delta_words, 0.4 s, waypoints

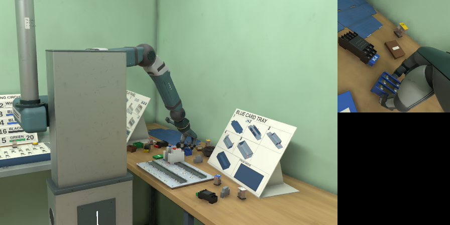R 105 531 1737, -15 99 8, 83 8 55, 20, tips 15 22 124, 15 70 125, 7 43 71. Base. Camera 556, 0 19 98, 100 -2 0

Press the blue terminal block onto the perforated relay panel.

R left 1 away 2 tipnear 11 ccw 24 tipright 10 close 15t500504499i500497499m500500499
